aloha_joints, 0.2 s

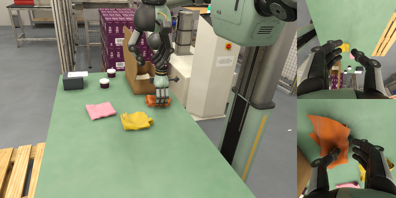R joints 75 31 -116 115 -61 -26 81, 353 -120 37, 1 4 -100, 0 100 4, 30, tips 0 -25 145, 23 23 147, 0 23 146, -23 23 146. L joints 135 45 -130 101 -73 34 -39, 529 282 399, -2 -13 -99, 100 -1 -1, 23, tips 0 21 145, 23 -19 147, 0 -19 146, -23 -19 146. Torso joints 894. Base. Camera 681 826 587, -24 -84 -48, -97 25 4
[2.358, 0.780, -2.271, 1.764, -1.266, 0.597, -0.685, 0.18, 0.000, 0.021, 0.145, 0.023, -0.019, 0.147, 0.000, -0.019, 0.146, -0.023, -0.019, 0.146, 1.315, 0.537, -2.032, 2.014, -1.069, -0.449, 1.407, 0.24, 0.000, -0.025, 0.145, 0.023, 0.023, 0.147, 0.000, 0.023, 0.146, -0.023, 0.023, 0.146, 0.894, 0.000, 0.000, 0.000]

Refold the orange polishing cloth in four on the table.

[2.358, 0.780, -2.272, 1.764, -1.266, 0.597, -0.685, 0.18, 0.000, 0.021, 0.145, 0.023, -0.019, 0.146, 0.000, -0.019, 0.146, -0.023, -0.019, 0.146, 1.308, 0.534, -2.034, 2.005, -1.062, -0.452, 1.400, 0.24, 0.000, -0.024, 0.145, 0.023, 0.023, 0.147, 0.000, 0.023, 0.146, -0.023, 0.023, 0.146, 0.894, 0.000, 0.000, 0.000]
